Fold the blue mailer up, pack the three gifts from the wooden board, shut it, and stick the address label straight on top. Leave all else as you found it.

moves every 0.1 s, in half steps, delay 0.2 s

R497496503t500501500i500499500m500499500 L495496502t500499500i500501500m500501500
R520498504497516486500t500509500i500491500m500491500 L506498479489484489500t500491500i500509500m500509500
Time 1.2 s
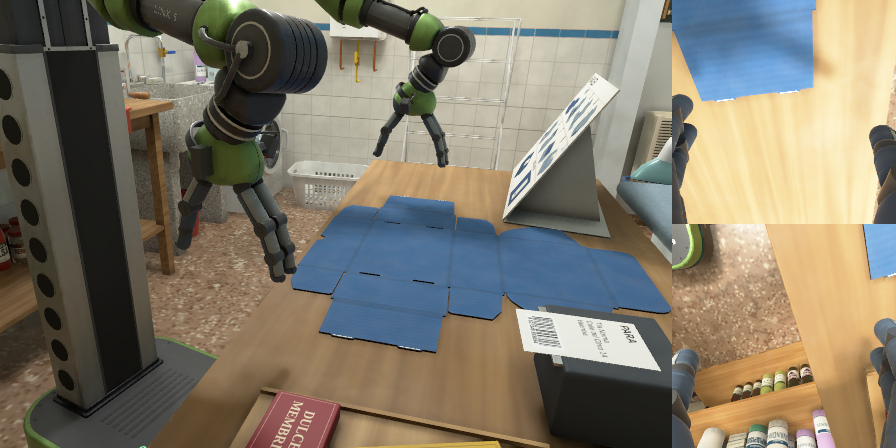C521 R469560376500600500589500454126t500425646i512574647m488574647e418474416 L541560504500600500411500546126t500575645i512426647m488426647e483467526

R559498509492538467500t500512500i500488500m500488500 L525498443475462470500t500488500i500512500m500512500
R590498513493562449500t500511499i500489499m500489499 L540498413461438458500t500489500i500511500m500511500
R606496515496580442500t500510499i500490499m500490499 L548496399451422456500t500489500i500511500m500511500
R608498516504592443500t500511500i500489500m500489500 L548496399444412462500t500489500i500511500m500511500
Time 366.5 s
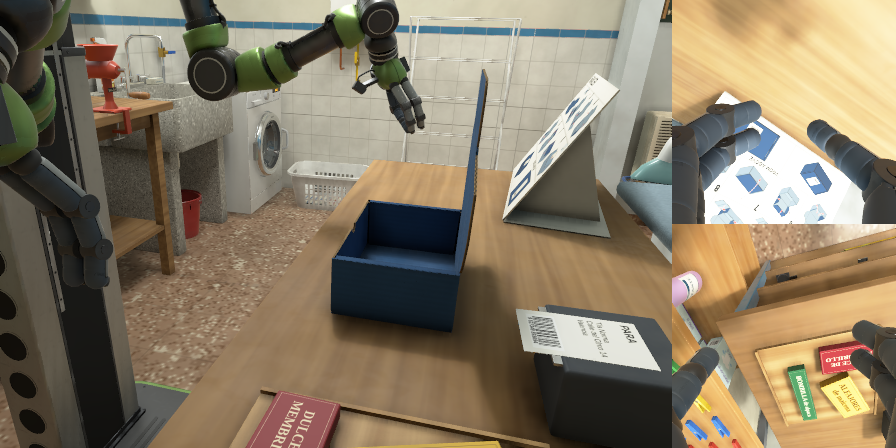C521 R447540313512599493540502592100t500441646i512558647m488558646e398522395 L539543504544589486483524596034t500526646i512475647m488475646e438521509

R550518499501490503500t500504500i500496500m500494500
R600534500501478507500
R637546502501470509500t500504500i500496500m500494500
R646548503501468509500t500504500i500495500m500495500
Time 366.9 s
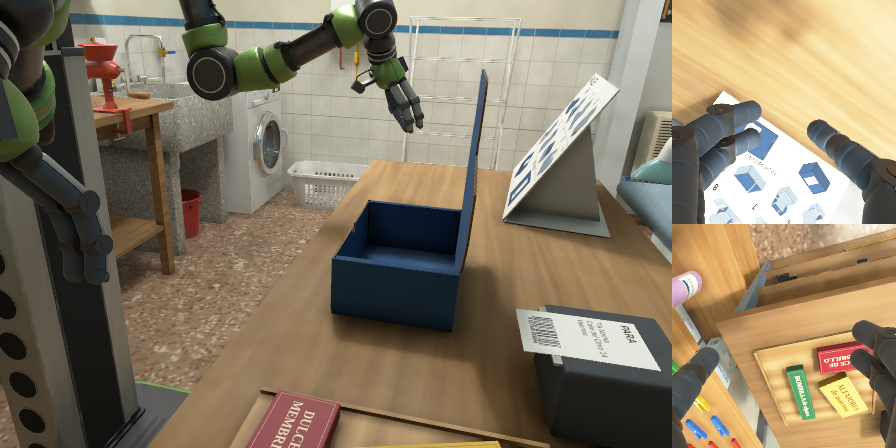C521 R448540314512599493538502592098t500442646i512557647m488557646e399522394 L539543505544589486483524595034t500526646i512475647m488475646e438521509

R645550505501468507500t500504500
R643548504501468507500t500500499i500499500m500499500
R644548502501468507500t500505500i500496500m500495500
R644548502503468508500t500502500i500498500m500499500
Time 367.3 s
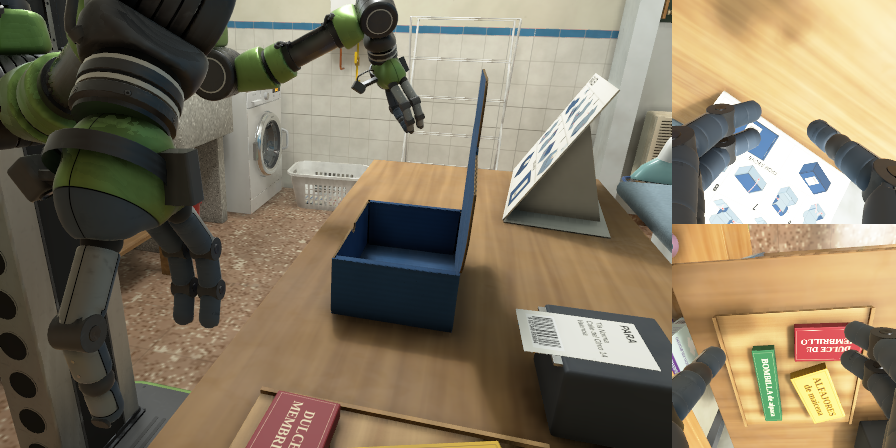C521 R473549314506600496520503598087t500447646i512552647m488550646e410519387 L539543504544589486483524595034t500526646i512475647m488475646e438521509

R646548503504468506500t500505500i500496500m500496500
R637546502504470506500t500499500i500499500m500502500
R594530502501480503500t500499500i500501500
R544512503500490500500i500501500
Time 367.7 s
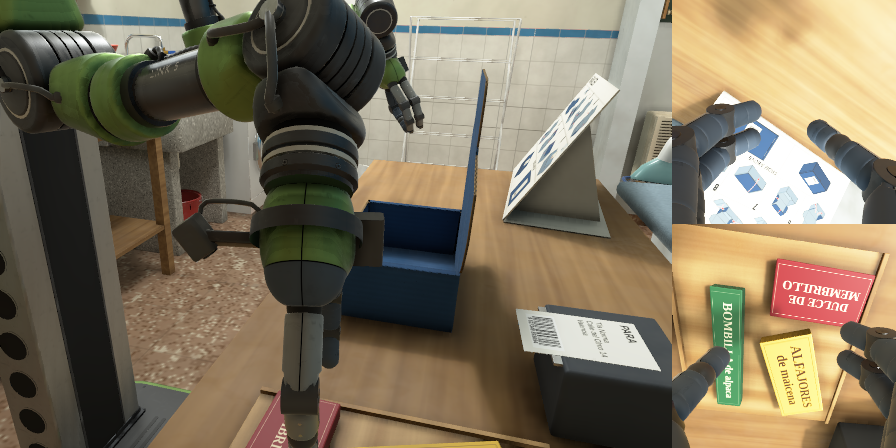C521 R499558314501600499501501600081t500450646i512549647m488548646e427511380 L539543504544589486483524595034t500526646i512475647m488475646e438521509

R510502502
hold
hold
R530532501
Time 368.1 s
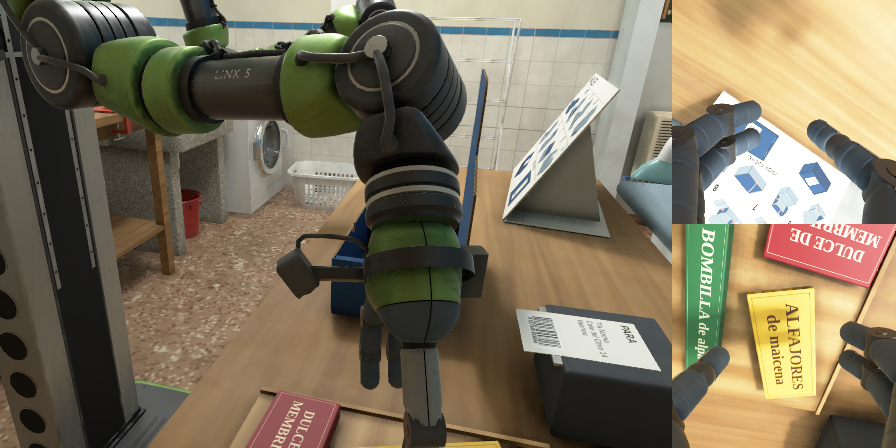C521 R511563314499600500492500600083t500449646i512549647m488549646e436505377 L539543504544589486483524595034t500526646i512475647m488475646e438521509

R558562502499500497500
R555572503
R528560505t500504500i500496500m500496500
R506542502t500505500
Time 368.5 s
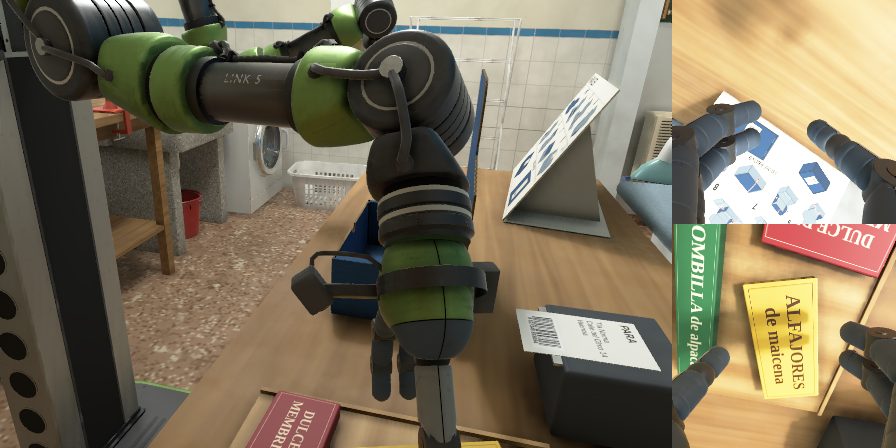C521 R516567314500600500492500600083t500449646i512549647m488549646e440502375 L539543505544589486483524595034t500526646i512475647m488475646e438521509

R497526503t500503500i500497500
Rt500506500i500495500m500495500
Rt500501500i500499500m500499500
Rt500499500
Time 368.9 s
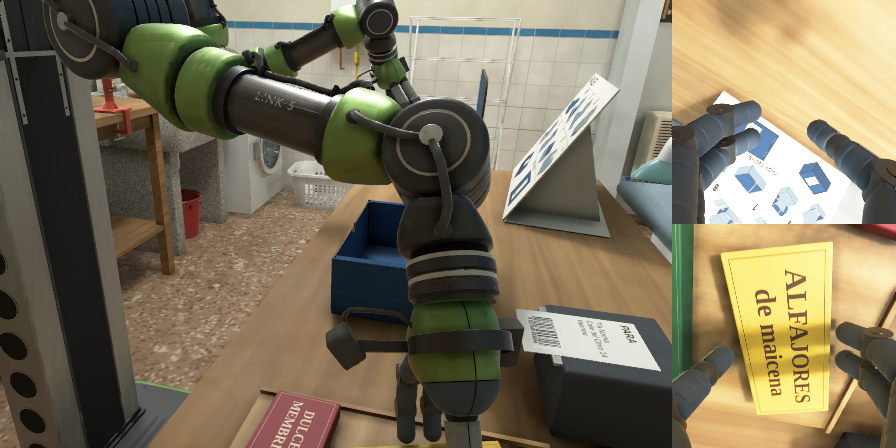C521 R520577314500600500492500600076t500453646i512546647m488546646e445497374 L539543504544589486483524595034t500526646i512475647m488475646e438521509

Rt500504500i500496500m500496500
Ri500495500m500495500
R497498501i500495500m500495500
Rt500505500i500495500m500495500
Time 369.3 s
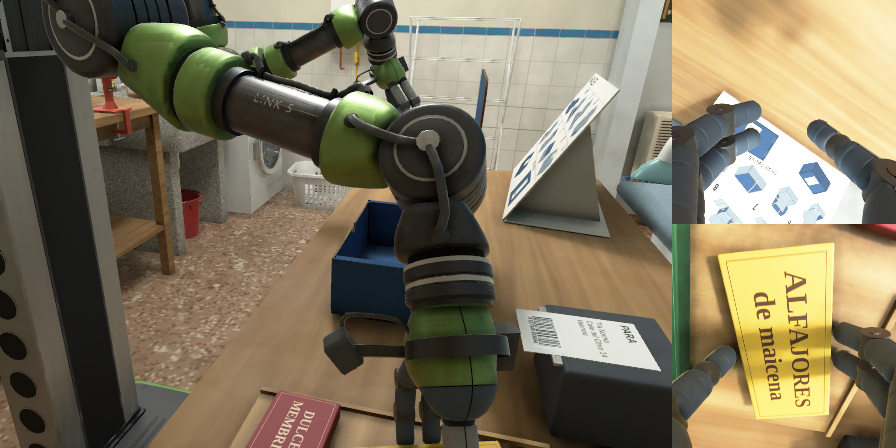C521 R520577314501600499492501600072t500455646i512544647m488544646e445497374 L539543504544589486483524595034t500526646i512475647m488475646e438521509

Rt500505500i500499500m500495500
Ri500497500m500497500
Rt500512498i500491499m500491499
Rt500519496i500485498m500485498
Rt500520496i500484498m500484498
Rt500520495i500482497m500482497
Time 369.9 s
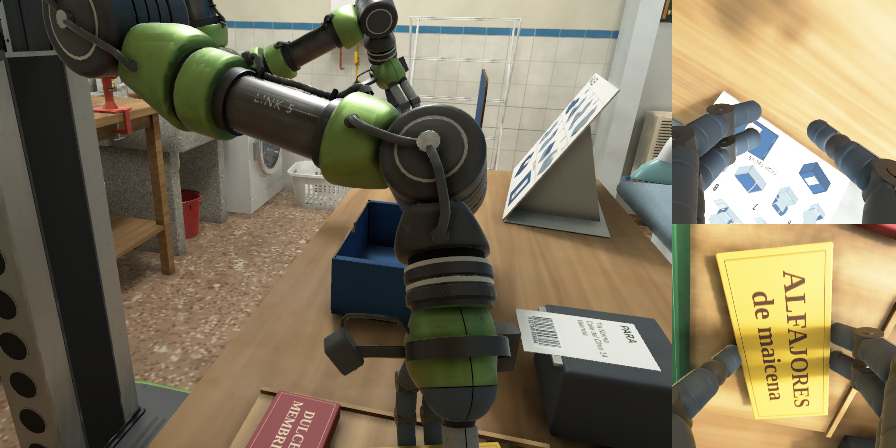C521 R520577314501600499492501600061t500461645i512540647m488539646e445497374 L539543504544589486483524595034t500526646i512475647m488475646e438521509

Rt500520496
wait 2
R497476501
R497448501500498500500
R497402501500486500500
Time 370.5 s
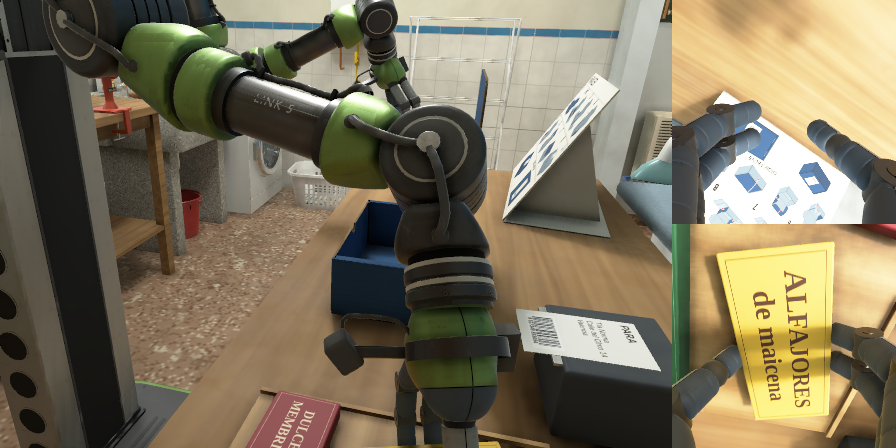C521 R520577314501600500492500600060t500462645i512539647m488539646e445497373 L539543504544589486483524595034t500526646i512475647m488475646e438521509

R495368511500470500500
R482374549500452500500
R469406593500440500500
R456452633502434501500
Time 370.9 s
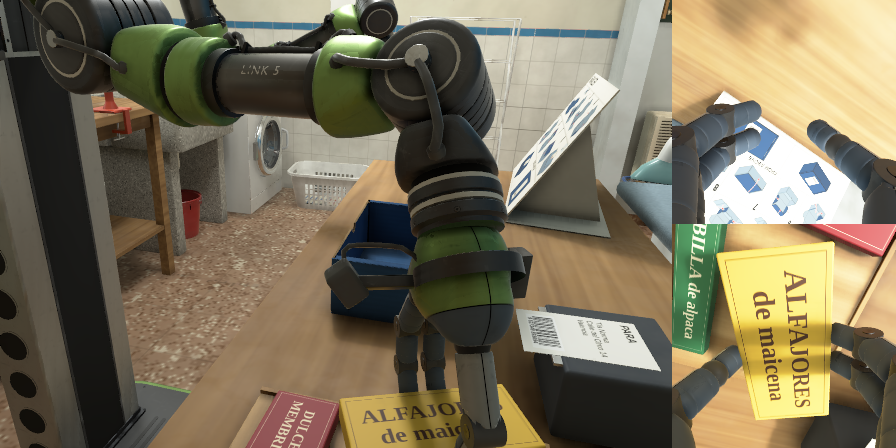C521 R519560315501600499481501598060t500462645i512539647m488539646e441501376 L539543504544589486483524595034t500526646i512475647m488475646e438521509

R453480653502432501500
R450498661502432501500
R452502664502432501500
R474504664502432501500
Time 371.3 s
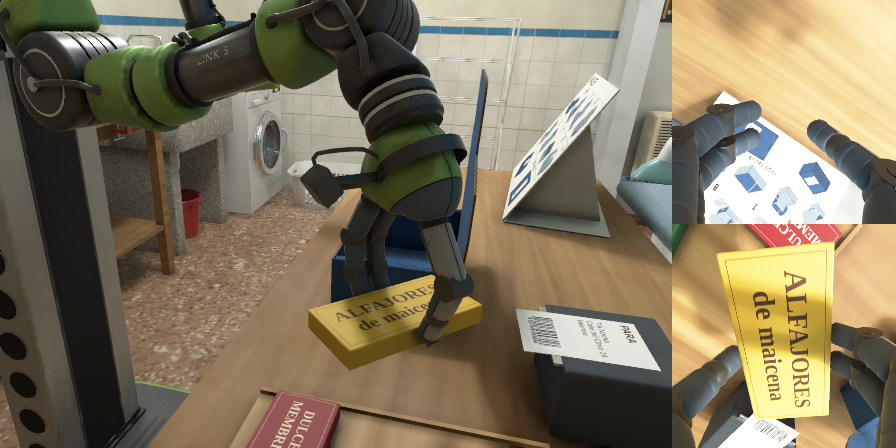C521 R513551338501600500444501583060t500462645i512539647m488539646e428513387 L539543505544589486482524595034t500526646i512475647m488475646e438521509

R499502666502434501500
R529502663502444501500
R548502662502454501500
R560502660502460501500
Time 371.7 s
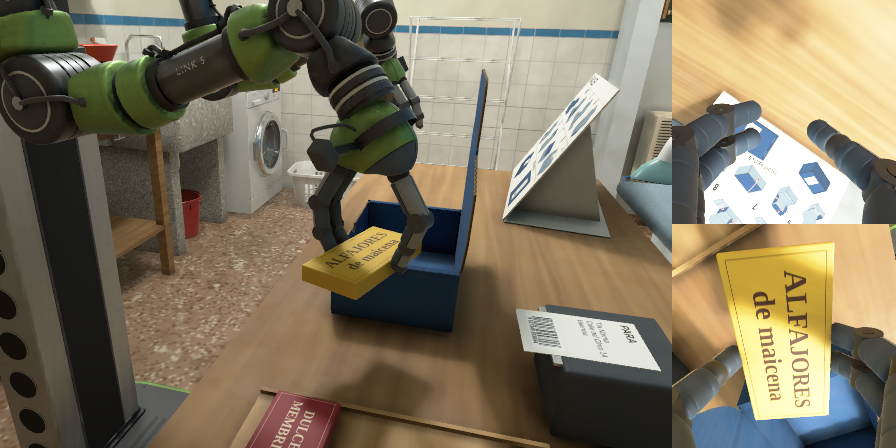C521 R509552366501600500416501554060t500462645i512539647m488539646e414519398 L539543505544589486483524595034t500526646i512475647m488475646e438521509

R561506657502460501500
R554530643503468499500
R546562620503478499500
R527608576
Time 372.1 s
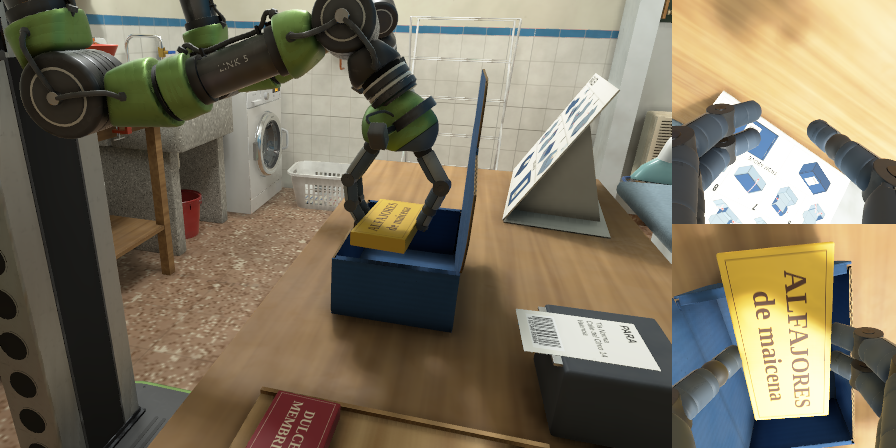C521 R520553394500600500405500531060t500462645i512539647m488539646e418518403 L539543505544589486482524595034t500526646i512475647m488475646e438521509

R513634538
R500618511
R497580501501500498500
R496538498
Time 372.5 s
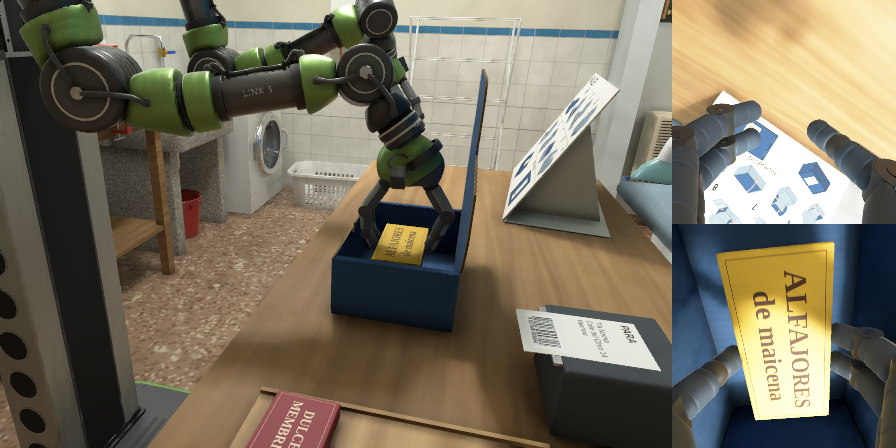C521 R525571407499600500403499525060t500462645i512539647m488539646e422517407 L539543505544589485483524595034t500526646i512475647m488475646e438521509

hold
hold
hold
hold
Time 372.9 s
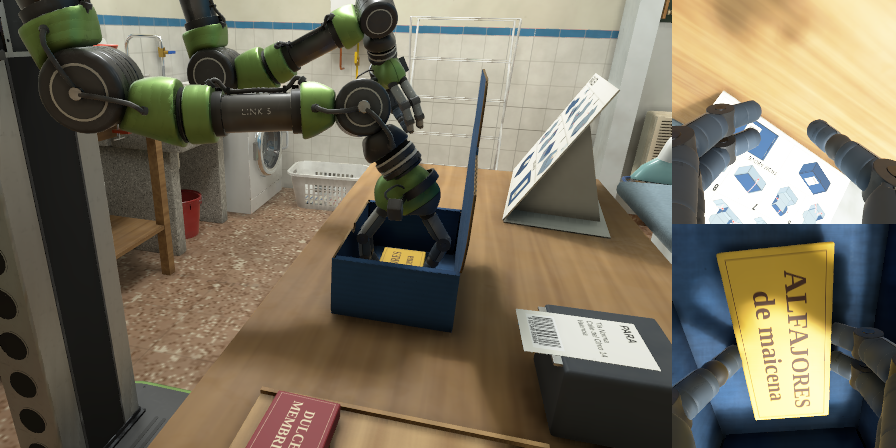C521 R525578407500600501403500525060t500462645i512539647m488539646e421517407 L539543505544589486483524595034t500526646i512475647m488475646e438521509

hold
hold
R499498497
hold
R499498497
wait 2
R498500499t500510499i500491499m500491499
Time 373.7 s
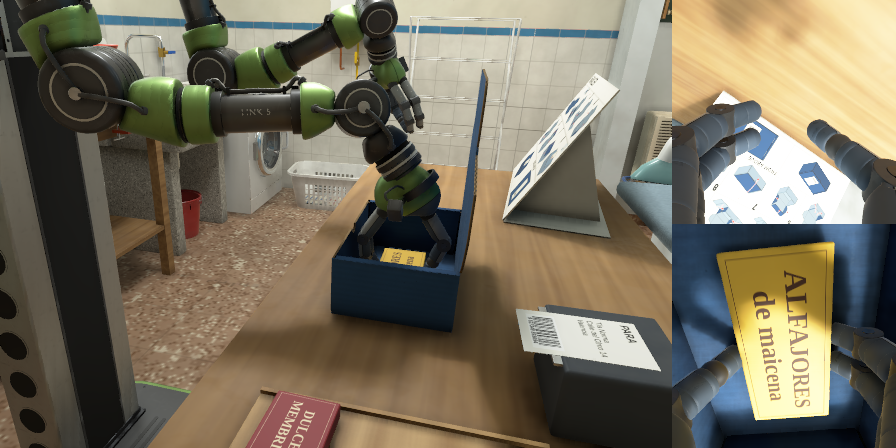C521 R525579407500600501403500525060t500462645i512539647m488539646e421517407 L539543505544589485483524595034t500526646i512475647m488475646e438521509

Rt500499500i500499500m500499500
Rt500499500i500502500m500502500
Rt500498500i500503500m500503500
Rt500497500i500504500m500504500
Rt500493500i500506500m500506500
Ri500503500m500503500
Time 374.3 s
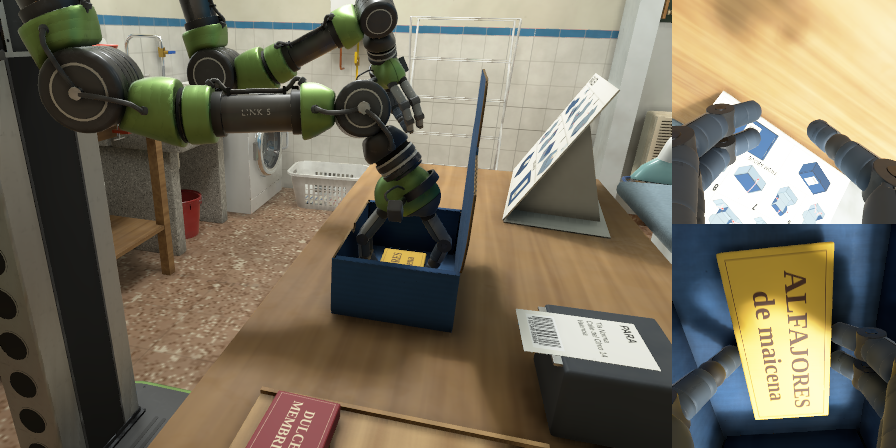C521 R525579406500600501403500525066t500459645i512542647m488542646e421517407 L539543505544589485483524595034t500526646i512475647m488475646e438521509

Rm500502500
hold
hold
R498482499 L492496503491484494500
R498454499 L484492508474456483500
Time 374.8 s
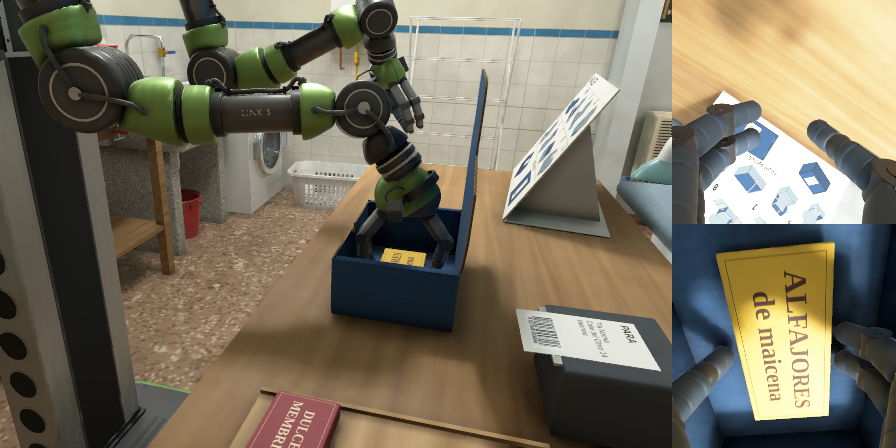C521 R525579406500600501403500525076t500453645i512546647m488546646e421517407 L539543505544589485483524595034t500526646i512475647m488475646e438521509

R496414498 L476490512459432474500
R495376496 L472488515447422470500
R488372478500512500500t500499500i500502500m500502500 L472488515440422471500
R478398448500532500500 L474488515436422476500
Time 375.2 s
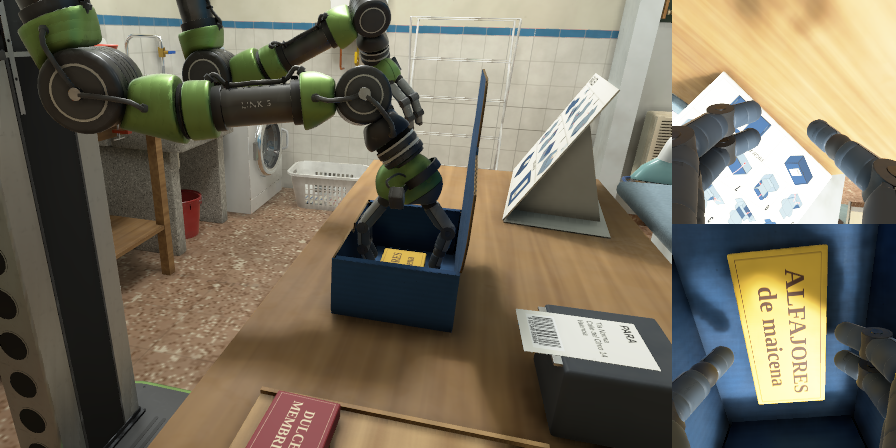C521 R525572406500600501403500525076t500453645i512546647m488546646e421518407 L537542506554583485466538586034t500526646i512475647m488475646e433522510

R469438429499562502500m500501500 L478490512431422483500
R469472427499594502500 L478490511431424489500
R471490432499616502500 L478490511429424495500
R476498438500628500500 L478488512426426500500
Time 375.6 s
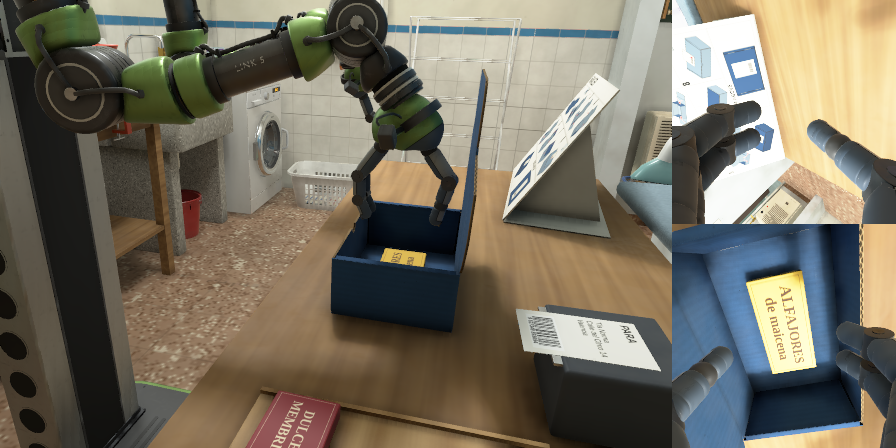C521 R522553399501600501409500541078t500452645i512547647m488547646e421518406 L534540508573568487442570541034t500526646i512475647m488475646e423523512

R475498440498630499500 L479486515425428508500
R475498440499632497500 L478484517424432512500
R474498437500628489500 L476486516422434511500
R471498434503622471500 L475486514420434504500
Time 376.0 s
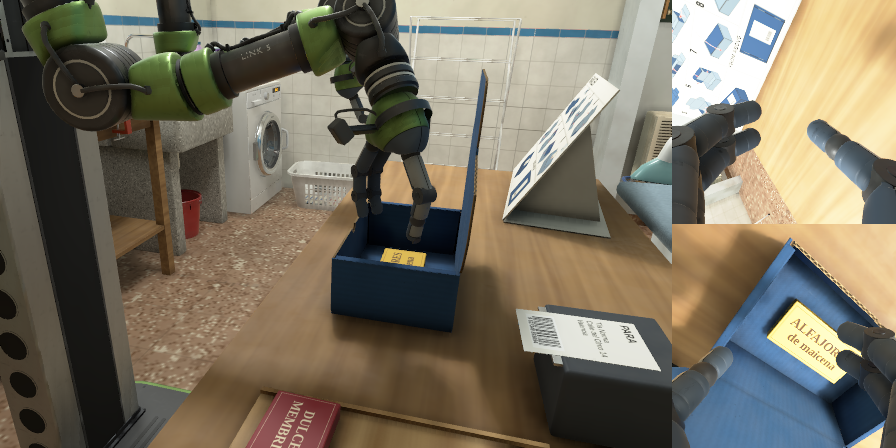C521 R517552388501600501460499592078t500452645i512547647m488547646e425516405 L530538511577563494437575479034t500526646i512475647m488475646e418523513

R467500433506614453500 L475486514421434498500
R463500433510608437500 L473486513419434491500
R464502435517606431500 L472486515419436486500
R466502441525606433500 L475486514418438484500
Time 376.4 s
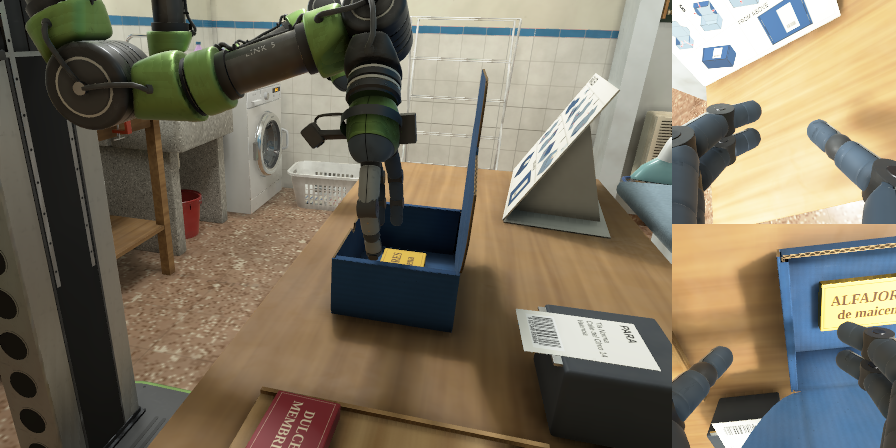C521 R513552377517599498533496594078t500452645i512547647m488547646e425516402 L527536513577564495455548425034t500526646i512475647m488475646e413523512

R473502446536608439500 L480490511433450485500
R477504450544608445500 L488496508461470490500
R480504453550608451500
R479506457556610458500
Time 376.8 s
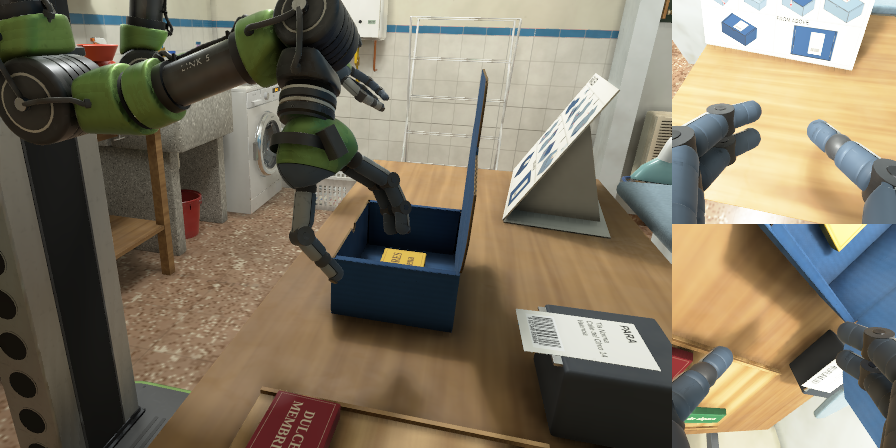C521 R508552366551585488576462553078t500452645i512547647m488547646e411520401 L522534516583555496490507401034t500526646i512475647m488475646e399521506

R481502466547590469500
R486502481530554484500
hold
hold
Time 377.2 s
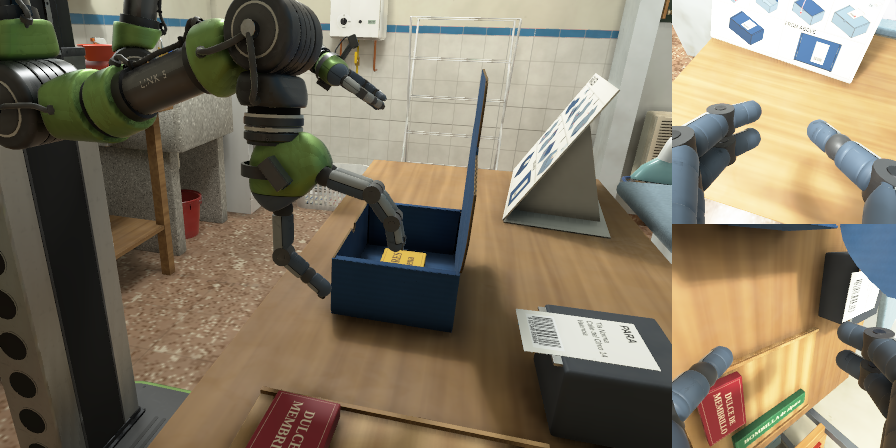C521 R505553358562575475574434485078t500452645i512547647m488547646e405521399 L522534516584554497496500400034t500526646i512475647m488475646e397521505

hold
hold
R498498499
hold
L498498499
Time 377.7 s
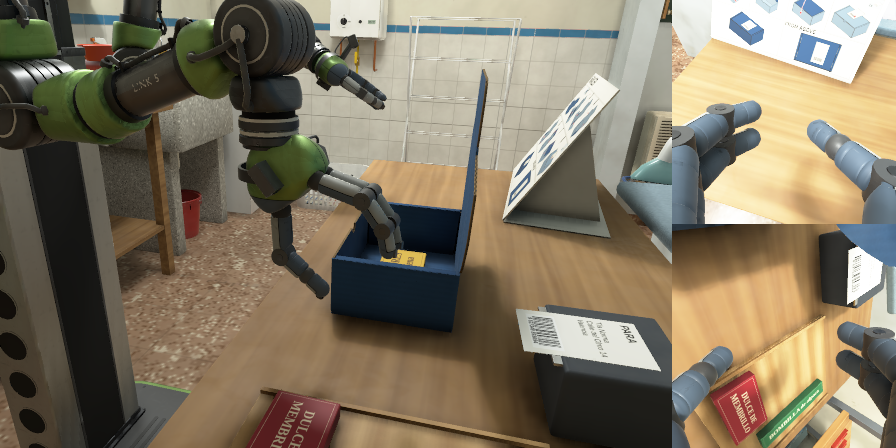C521 R504553357561575474571434475078t500452645i512547647m488547646e405522399 L522534516584553497496501400034t500526646i512475647m488475646e397521505

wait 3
R495502487523538492500
R488504471545576484500 L498498499
R484506459564602487500
R481508456569608496500
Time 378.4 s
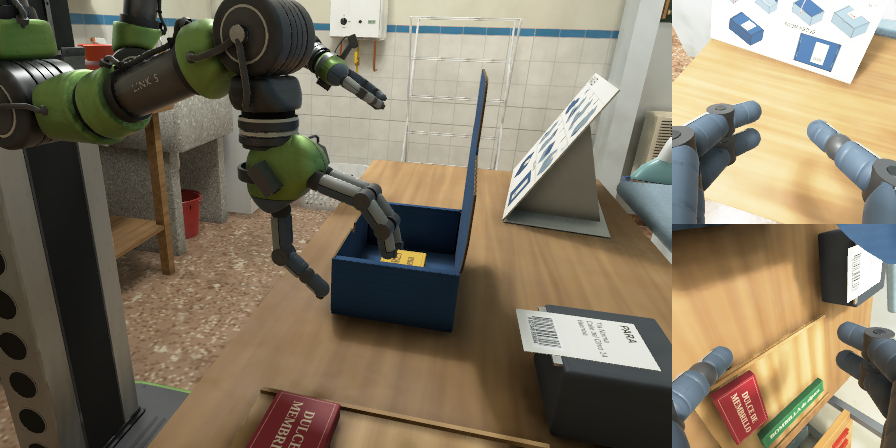C521 R504553356561575473568434470078t500452645i512547647m488547646e405521399 L522534516584553497496501400034t500526646i512475647m488475646e397521505

R481508451571608505500
R481508447572606514500
R480508442569606526500
R480510438567604536500
